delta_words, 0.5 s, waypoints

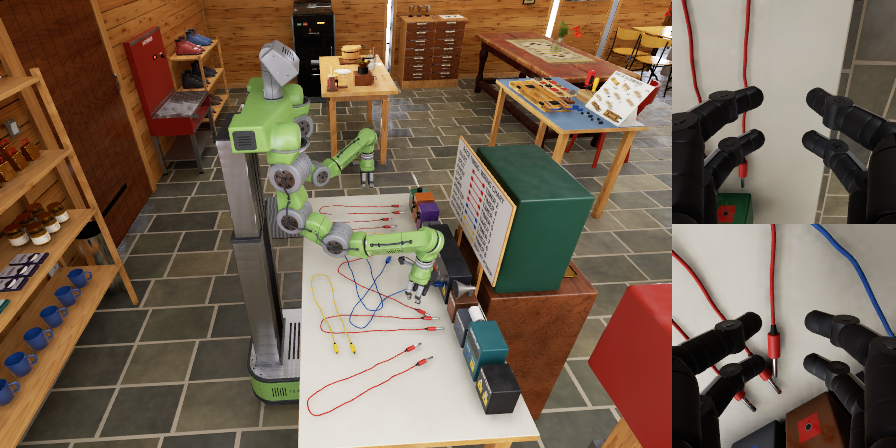R 263 1049 1044, -6 100 4, 55 -1 84, 30, tips 18 -23 147, 18 23 146, -18 23 147, -18 -23 147. L 127 1015 1782, 0 100 0, -5 0 100, 30, tips 18 23 147, 18 -23 147, -18 -23 147, -18 23 147. Base. Camera 1918, -1 57 82, 100 3 0

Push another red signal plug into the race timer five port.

R left 1 down 18 near 13 tipaway 0 open 1i500500501m500500500r500500500 L right 0 open 1t500500501i500500500m500500500r500500500 B500500500
